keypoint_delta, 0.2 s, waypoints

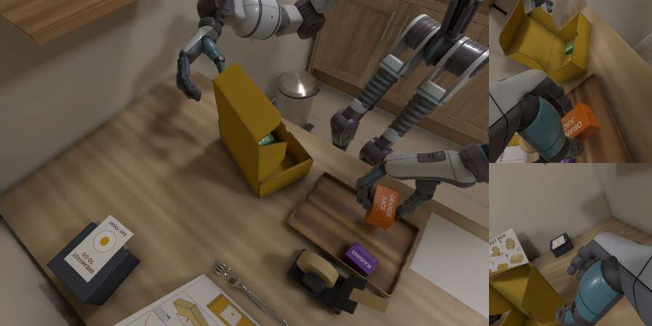R -91 445 534, 41 49 -77, -88 -1 -47, 62, tips 22 18 154, 30 100 155, 6 100 155. L 301 505 227, -14 95 -29, 89 -1 -46, 43, tips 21 -25 153, 30 -88 155, 6 -88 154. Base. Camera 1381, 0 84 55, 100 0 0

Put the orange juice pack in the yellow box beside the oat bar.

R499501500505499502497500497t500500500i501501500m500499500 L470484535471498503504497500t500490499i500506499m500503500 B500500500
